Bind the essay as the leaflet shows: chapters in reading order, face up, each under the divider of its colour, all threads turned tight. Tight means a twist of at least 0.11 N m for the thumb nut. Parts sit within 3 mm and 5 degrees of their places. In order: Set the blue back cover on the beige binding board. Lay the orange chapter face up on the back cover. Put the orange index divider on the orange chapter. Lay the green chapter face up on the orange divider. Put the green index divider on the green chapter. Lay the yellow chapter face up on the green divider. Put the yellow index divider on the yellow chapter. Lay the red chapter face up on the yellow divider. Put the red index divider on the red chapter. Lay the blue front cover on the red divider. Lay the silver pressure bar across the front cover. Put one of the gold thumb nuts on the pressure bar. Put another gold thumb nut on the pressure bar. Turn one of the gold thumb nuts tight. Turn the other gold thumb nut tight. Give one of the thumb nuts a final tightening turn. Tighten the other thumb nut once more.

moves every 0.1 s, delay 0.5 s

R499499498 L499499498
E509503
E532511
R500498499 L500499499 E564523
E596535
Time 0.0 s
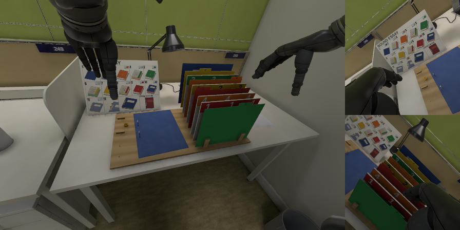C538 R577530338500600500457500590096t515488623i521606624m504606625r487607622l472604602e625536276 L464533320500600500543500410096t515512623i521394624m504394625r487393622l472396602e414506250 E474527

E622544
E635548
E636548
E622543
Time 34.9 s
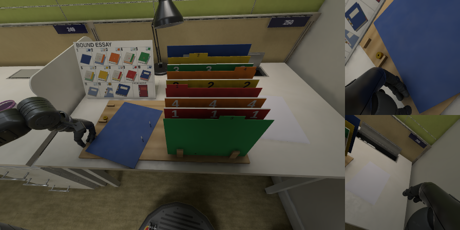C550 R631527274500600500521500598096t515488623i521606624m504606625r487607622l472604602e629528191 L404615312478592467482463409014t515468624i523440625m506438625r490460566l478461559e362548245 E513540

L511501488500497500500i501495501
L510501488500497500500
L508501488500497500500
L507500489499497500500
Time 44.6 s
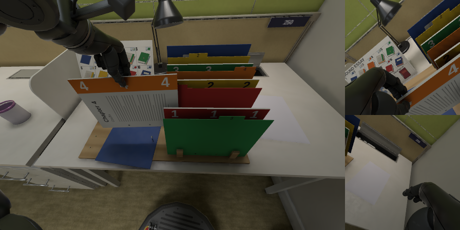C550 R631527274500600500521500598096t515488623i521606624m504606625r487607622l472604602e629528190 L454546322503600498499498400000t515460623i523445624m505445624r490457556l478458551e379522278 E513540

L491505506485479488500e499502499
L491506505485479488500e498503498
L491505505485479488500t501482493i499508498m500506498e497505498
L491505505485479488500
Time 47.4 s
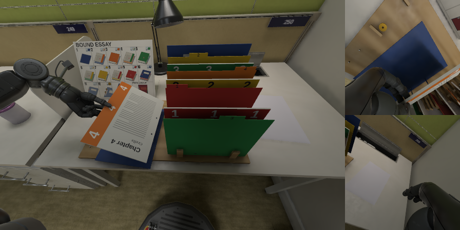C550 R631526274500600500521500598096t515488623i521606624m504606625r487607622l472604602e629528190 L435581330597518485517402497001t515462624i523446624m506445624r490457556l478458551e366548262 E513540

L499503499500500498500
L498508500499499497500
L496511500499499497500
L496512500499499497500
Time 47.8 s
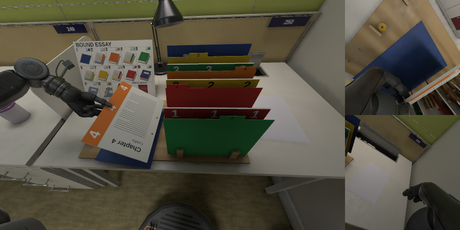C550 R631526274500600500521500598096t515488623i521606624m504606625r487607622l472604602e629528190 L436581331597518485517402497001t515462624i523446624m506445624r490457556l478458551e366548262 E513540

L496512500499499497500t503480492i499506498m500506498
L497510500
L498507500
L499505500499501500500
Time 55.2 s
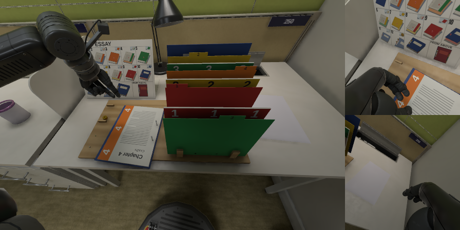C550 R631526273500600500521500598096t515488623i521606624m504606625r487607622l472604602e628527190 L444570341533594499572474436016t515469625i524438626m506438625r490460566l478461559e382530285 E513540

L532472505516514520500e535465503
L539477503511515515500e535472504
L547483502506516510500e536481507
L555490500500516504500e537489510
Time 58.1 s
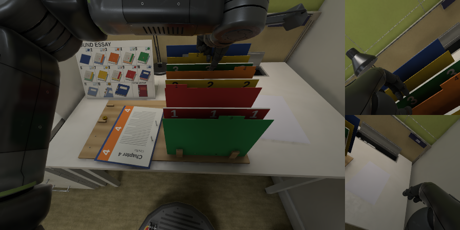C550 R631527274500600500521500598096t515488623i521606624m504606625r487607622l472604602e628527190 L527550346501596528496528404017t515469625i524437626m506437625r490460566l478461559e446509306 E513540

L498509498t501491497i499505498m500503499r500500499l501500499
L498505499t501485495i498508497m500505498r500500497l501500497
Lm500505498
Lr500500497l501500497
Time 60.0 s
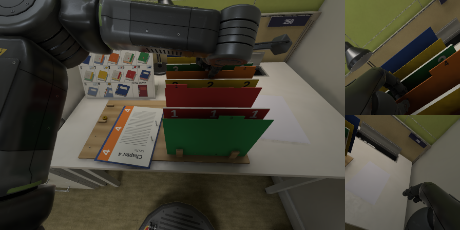C550 R631527274500600500521500598096t515488623i521606624m504606625r487607622l472604602e628527190 L527558345501596527496527404000t516457622i523446624m506445623r490459557l478459551e446512308 E513540

L450478504494500500500
L436487504e446501493
L429494504e439505489
L426497503e437511485
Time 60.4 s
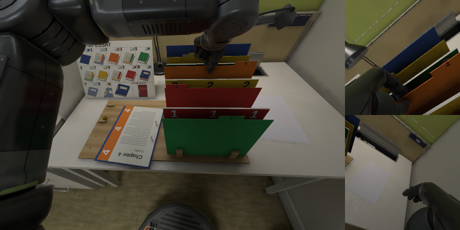C550 R631527274500600500521500598096t515488623i521606624m504606625r487607622l472604602e628527190 L524550345501600506496506400000t516458622i523446624m506445623r490458556l478458551e442510307 E513540

L426498503e441515482
L427499503e444517478
L428498503e448519475
L432499502498498500500e456519475
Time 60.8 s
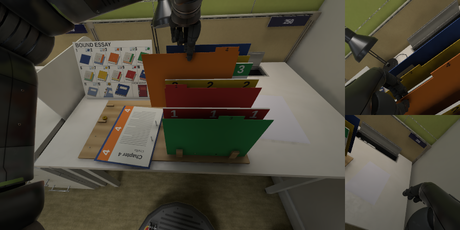C550 R630527274500600500521500598096t515488623i521606624m504606625r487607622l472604602e628528190 L501543347500600498496498400000t516458622i523446624m506445623r490458556l478458551e420511304 E513540

L439501500496495498500e465517477
L455502497494490495500
L470504495491484492500
L482506493488480491500
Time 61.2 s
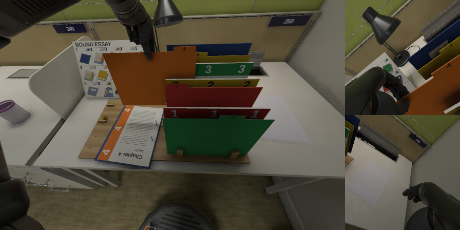C550 R631527274500600500521500598096t515488623i521606624m504606625r487607622l472604602e628528190 L467542348501600499496499400000t516458622i523446624m506445623r490458556l478458551e396518294 E513540

L487507491486478490500
L489508490485477489500
L489508490486477488500
L489507490486478489500
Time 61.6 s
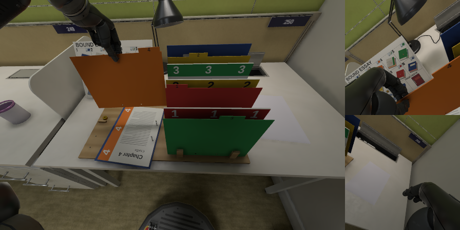C550 R631526274500600500521500598096t515488623i521606624m504606625r487607622l472604602e629528190 L447544347509599490510489401000t516458622i523446624m506445623r490458556l478458551e385525287 E513540

L489507489486478489500
L489508489486477489500e492505492
L489509488485477488500e490505489
L489508488486478488500e490509490
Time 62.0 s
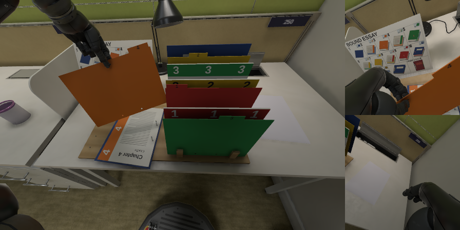C550 R631527274500600500521500598096t515488623i521606624m504606625r487607622l472604602e628528190 L443547343528593478535469412000t516458622i523446624m506445623r490458556l478458551e382527285 E513540

L489508488486478489500e489512489
L490509488486478489500e489512488
L490509488486478488500e488512485
L490514489487480488500
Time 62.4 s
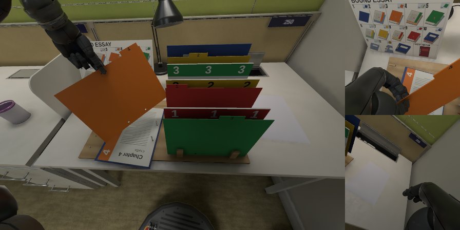C550 R631527274500600500521500598096t515488623i521606624m504606625r487607622l472604602e628528190 L440550339551582473554445436000t516458622i523446624m506446623r490458556l478458551e379530282 E513540

L491520491489484487500
L493529495492490486500
L494538498494496485500
L494544499496499484500
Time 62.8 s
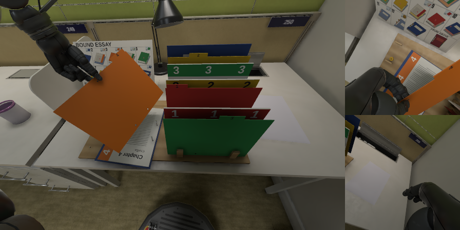C550 R631527274500600500521500598096t515488623i521606624m504606625r487607622l472604602e628528190 L437554334573565479559425469000t516458622i523446624m506446623r490458556l478458551e374535276 E513540

L495544500497499484500
L495539500498499486500
L496531500499500490500
L498518500500500495500
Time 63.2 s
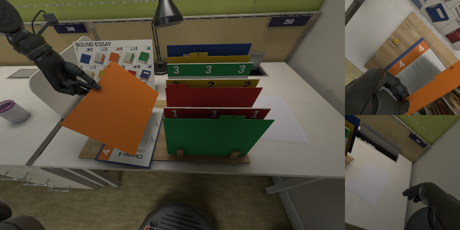C550 R631526274500600500521500598096t515488623i521606624m504606625r487607622l472604602e628528190 L434566331589544487544410493000t516458622i523446624m506446623r490458556l478458551e368543268 E513540

L500505500500500498500
hold
hold
hold
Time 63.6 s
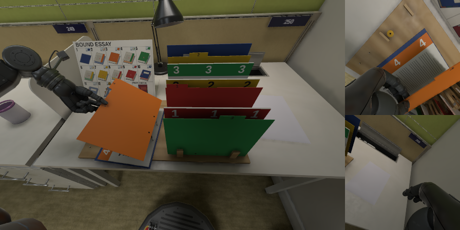C550 R631526274500600500521500598096t515488623i521606624m504606625r487607622l472604602e629528190 L432580331596526486526404497000t516458622i523446624m506446623r490458556l478458551e366549262 E513540

hold
L501499500t501486495r500499499
L502499501
hold
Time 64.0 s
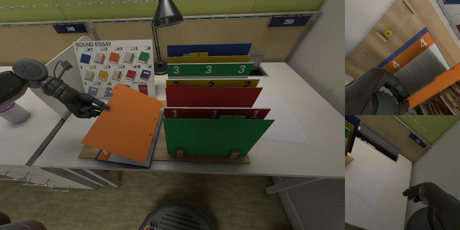C550 R631526274500600500521500598096t515488623i521606624m504606625r487607622l472604602e628528190 L432583331596523486523403497000t516458622i523446624m506446623r490458556l478458551e366549261 E513540

hold
Lt502485494i499507498
hold
L499502499500500499500
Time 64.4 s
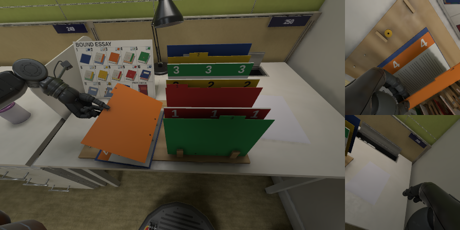C550 R631526274500600500521500598096t515488623i521606624m504606625r487607622l472604602e628528190 L432583331596523486523403497000t516458623i523446624m506446623r490458556l478458551e366549262 E513540

L498506499499500497500
L497509500498499494500
L497512500498499493500
L497512500498499493500
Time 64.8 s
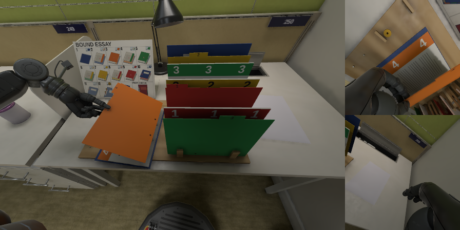C550 R631526274500600500521500598096t515488623i521606624m504606625r487607622l472604602e628528190 L433583331596523486523403497000t516458623i523446624m506445623r490457556l478458551e366549262 E513540

L497511500498498494500
L497509500
L498506500500500502500
L499503500500502503500
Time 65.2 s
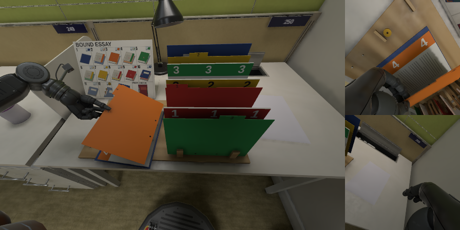C550 R631526274500600500521500598096t515488623i521606624m504606625r487607622l472604602e628528190 L432587331598516486516401499000t516458623i523446625m506445623r490457556l478458551e366549261 E513540

L500500500499503503500
L500499501499504502500
L500499501499504500500
L500499500499503500500t502484493i499508497
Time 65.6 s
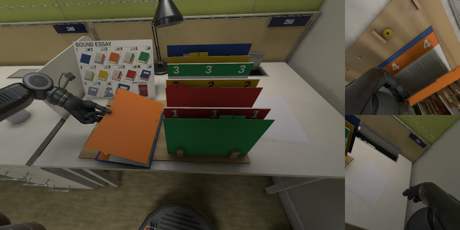C550 R631526274500600500521500598096t515488623i521606624m504606625r487607622l472604602e629528190 L431591331599511488511401501000t516458623i523446625m506445623r490457556l478458551e366550261 E513540

L499499500
L499498500500499500500
L499499499501496499500
L498499499503494499500
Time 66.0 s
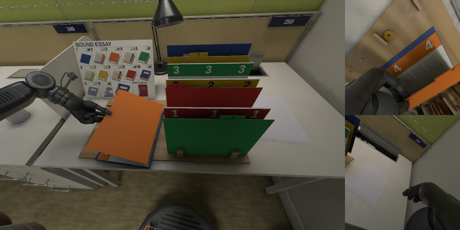C550 R631526274500600500521500598096t515488623i521606624m504606625r487607622l472604602e628528190 L430591331597515483515401501000t516458623i523446625m506445623r490457556l478458551e367550264 E513540

L498499499503494500500
L498499499502496501500
L497501500501498502500
L497504501500501502500
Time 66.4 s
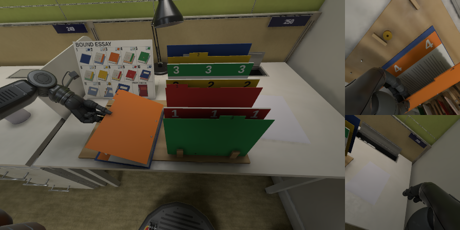C550 R631526274500600500521500598096t515488623i521606624m504606625r487607622l472604602e628528190 L430591331598514484515401501000t516458623i524446625m506445623r490457556l478458551e366550263 E513540

L497506501499503502500
L497509501499503502500
L497512501500502504500
L498514500500501505500
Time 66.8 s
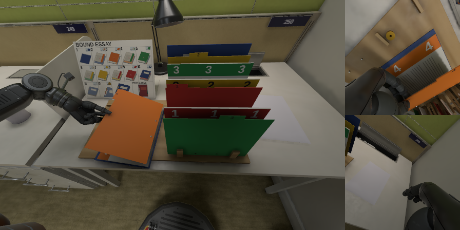C550 R631526274500600500521500598096t515488623i521606624m504606625r487607622l472604602e628528190 L430591331598516490516401499000t516458623i524446625m506445623r490457556l478458551e365550260 E513540

L499515500501500505500
L499512500501499504500
hold
hold
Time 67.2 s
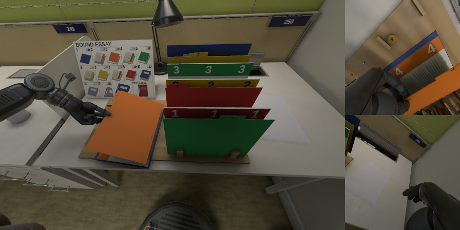C550 R631526274500600500521500598096t515488623i521606624m504606625r487607622l472604602e628528190 L428595331597519487519402500000t516458623i524446625m506445623r490457556l478458551e366550262 E513540

L500499500
hold
L500501500500500501500
L500504500500500503500
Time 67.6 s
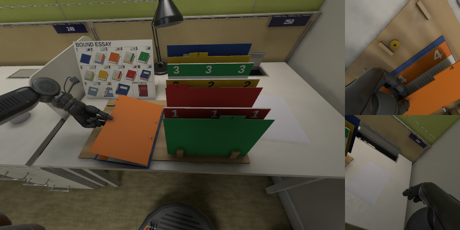C550 R631526274500600500521500598096t515488623i521606624m504606625r487607622l472604602e628528190 L428601332596525487525403499000t516457623i524446625m506445624r490457556l478458551e366550262 E513540

L500508500501500505500
L500510500501500507500
L500511500501500508500i497509497m499505499
L500511500502500509500
L500510500502500509500
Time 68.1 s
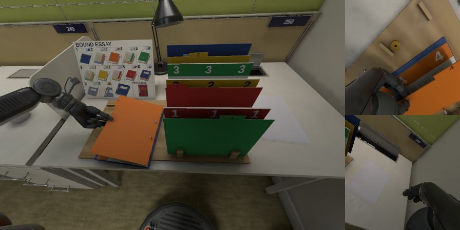C550 R631526274500600500521500598096t515488623i521606624m504606625r487607622l472604602e628528190 L428602332595528487528404499000t516457623i524446625m506445624r490457556l478458551e366550262 E513540

L501508500501500508500t502485494i499510496m500506498
L501505500500500506500t501492498i500505498m500503499
L500500499t500501500i499500500m500500499
Li499499500m500499500
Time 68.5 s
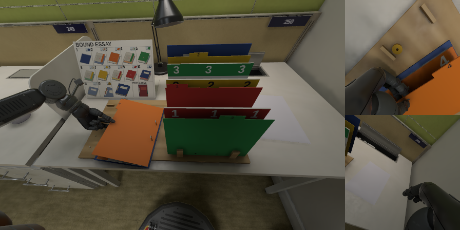C550 R631526274500600500521500598096t515488623i521606624m504606625r487607622l472604602e629528190 L428607332592538488538408497000t516457622i523446625m506445624r490457556l478458551e366550263 E513540

L499497500t500502500i499499500
L497497501t500502500i500498500m500498500
L495498501t500502500
L493499501
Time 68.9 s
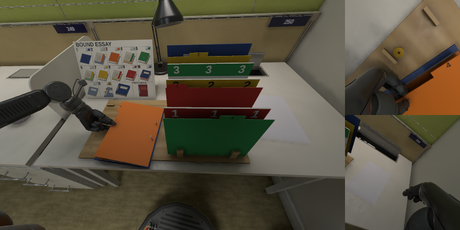C550 R631526274500600500521500598096t515488623i521606624m504606625r487607622l472604602e629528190 L427610332588546488546411496000t516457623i523445625m506444625r490457556l478458551e367550264 E513540

L491499501
L489499501
L487499501
L489500501
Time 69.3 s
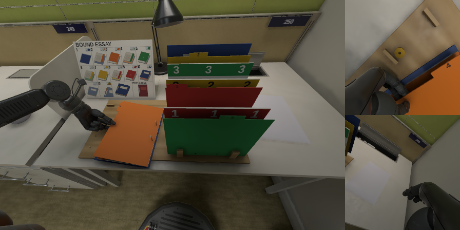C550 R631526274500600500521500598096t515488623i521606624m504606625r487607622l472604602e628528190 L426609332588546488546411496003t515460623i523443626m506442625r490457556l478458551e367550264 E513540

L495500501t500502501i500498500r500501502l500501501
Lt500504501i501498500m500499500r500502506l500501503
Lt500504501r500500505
Lt500503501r500501503l501501506
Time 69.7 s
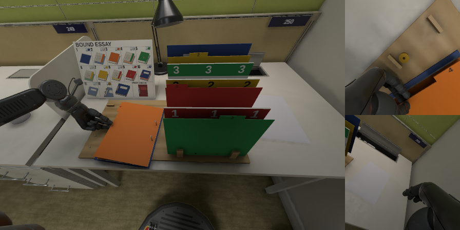C550 R631526274500600500521500598096t515488623i521606624m504606625r487607622l472604602e628528190 L422609333588546488546411496004t515461623i523442626m506441625r490457556l478458551e366550263 E513540

L499492500501500501500t500504501i500498500m500498501r500500502l501500503
L497479501501501501500m500498500r500500503l500500503
L499467503503502504500t500503500i500498500m500497500r500500502l500500502
L505460506506504508500r500500502
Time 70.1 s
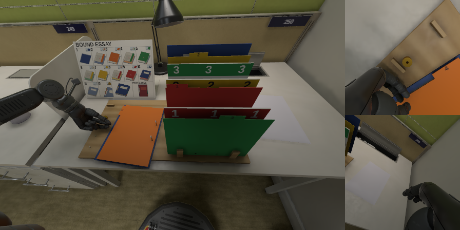C550 R631526274500600500521500598096t515488623i521606624m504606625r487607622l472604602e628528190 L420609333588546488546411496008t515464624i523441626m506441625r490459560l478459554e366550263 E513540

L515459508510508513500r500500502
L524461511514511518500r500500502
L530464513516513522500l501501501
L532466513517513523500r500501501
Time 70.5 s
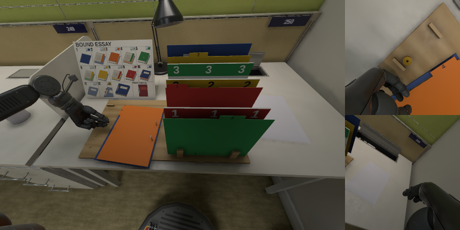C550 R631526274500600500521500598096t515488623i521606624m504606625r487607622l472604602e629528190 L420599334586550488550414492014t515468624i523438626m506438625r490459564l478460558e366550262 E513540

L533466513518513523500e518479532
L532466512518513523500
L532466512518514523500
L532468511518514523500
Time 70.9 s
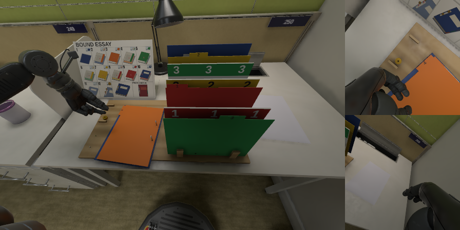C550 R631526274500600500521500598096t515488623i521606624m504606625r487607622l472604602e628528190 L429584339566574488568435467016t515468624i523438626m506437625r490459566l479461559e369546270 E513540

L532468511518513523500
L531469511518513522500
L531469511518513523500
L531469510517513523500e534473518
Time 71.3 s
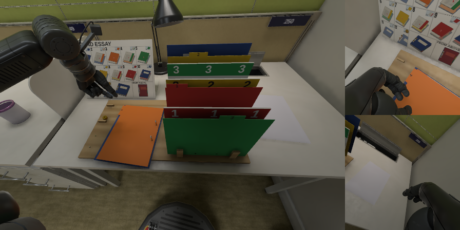C550 R631526273500600500521500598096t515488623i521606624m504606625r487607622l472604602e628527190 L440572344539592499575468442016t515468624i523438626m506437625r490460566l479461560e378537284 E513540

L532469510518513523500e535465511
L531470510518513522500e532466506
L534474508515514519500e532476507
L541479506511515515500e533482508
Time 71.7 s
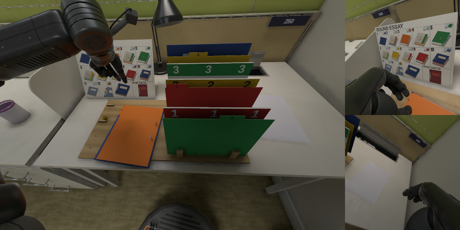C550 R631526273500600500521500598096t515488623i521606624m504606625r487607622l472604602e628527190 L452559350507598520565510425016t515468624i523438626m506437625r490460566l479461560e392527295 E513540

L551486503506516510500e535486509
L560493500499517503500e537491510
L566497498494517499500e538496511
L569499496492517497500e540499511
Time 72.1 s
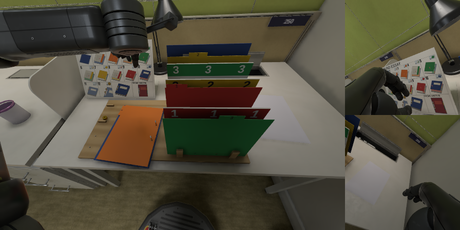C550 R631527274500600500521500598096t515488623i521606624m504606625r487607622l472604602e628528190 L466546355483588544540547421016t515468624i523438626m506437625r490460566l479461560e406514299 E513540

L570502496492517497500e543501510
L567504496493515497500e542507510
L557507496495511497500t500501500i500499500e539511509
L544510497497507498500
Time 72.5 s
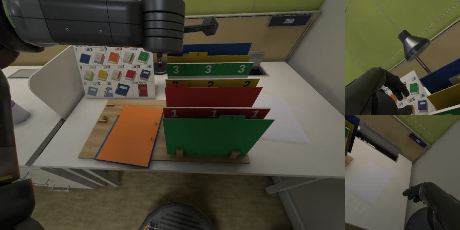C550 R631526273500600500521500598096t515488623i521606624m504606625r487607622l472604602e628527190 L491542356487586549516550415016t515468624i523438626m506437625r490460566l479461560e422509303 E513540

L528508497499504498500
L511504498
hold
hold
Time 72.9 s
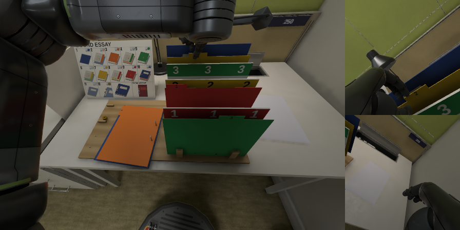C550 R631527274500600500521500598096t515488623i521606624m504606625r487607622l472604602e628527190 L523545355500591541498541409016t515469624i523438626m506437625r490460566l479461560e440512308 E513540

hold
L499499499
hold
L498499498
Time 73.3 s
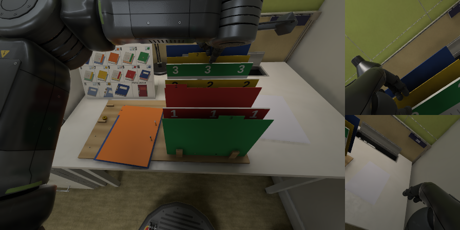C550 R630527274500600500521500598096t515488623i521606624m504606625r487607622l472604602e628527190 L528547354502592540496540409017t515469624i524437626m506437625r490460566l479461560e446514309 E513540

hold
hold
hold
L498502499
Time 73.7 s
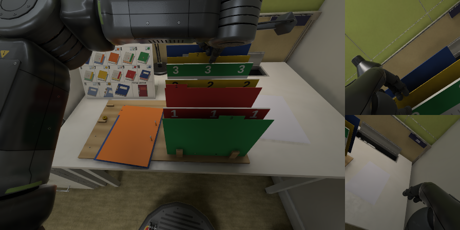C550 R631527274500600500521500598096t515488623i521606624m504606625r487607622l472604602e628527190 L528547354502592540496540409017t515469624i524437626m506437625r490460566l479461560e446514309 E513540

L498506499t500499500i500501500
L498511499m500501500
L499513498m501500500
L499513498m500501500
L499512498t500498500i500503500m500502500
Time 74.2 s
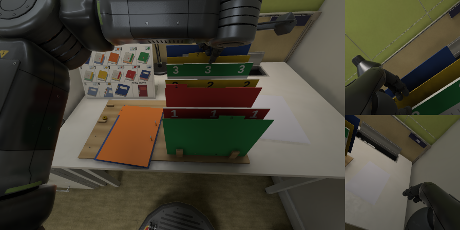C550 R631527274500600500521500598096t515488623i521606624m504606625r487607622l472604602e628527190 L528548354502592540496540409017t515469624i524437626m506437625r490460566l479461560e446514309 E513540

L499511497t500497499i500503499m500501499
L499509496t501491497i499505498m500504498r500500498l500500498
Lt500499500i500501500m500500501r500499500l500499500
Lt500495499i500503500m500502500r500500499l500500499
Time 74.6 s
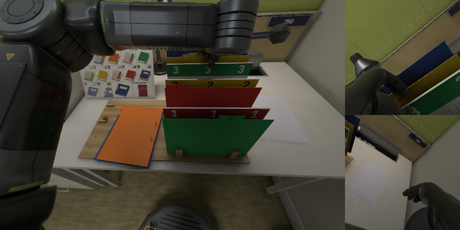C550 R631527274500600500521500598096t515488623i521606624m504606625r487607622l472604602e628527190 L528552354502592540496540409016t515468624i523438626m506438625r490460566l479461560e446516310 E513540

Lt501490497i499506498m500505498r500500497l500500498
Lt502484494i499509497m499509496r500500497l501500497
Lt501486495i499508497r500500497
Li499508497r500500497l501499498
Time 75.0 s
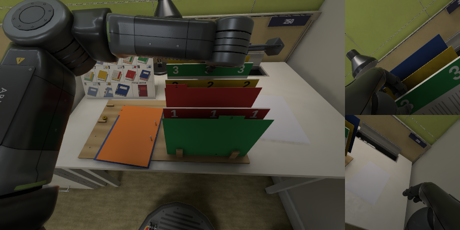C550 R631527274500600500521500598096t515488623i521606624m504606625r487607622l472604602e628527190 L528557353502592540497540409006t516463623i523442624m506441624r490460565l479461559e446518311 E513540

L498499499500500500500m500506498l500500498
Lt501486495i498509497r500500497l500500498
Ll500500498
Lm500507497r500499497l500499498
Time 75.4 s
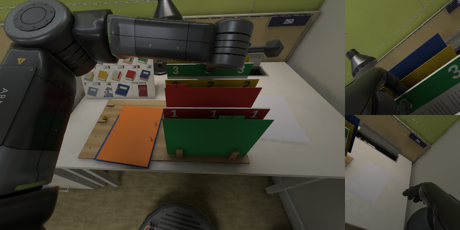C550 R631527274500600500521500598096t515488623i521606624m504606625r487607622l472604602e628527190 L528557353502592540496540408001t516460622i523444625m506443624r490460562l479461556e446518311 E513540

hold
hold
L498499500r500499499l500499499
hold
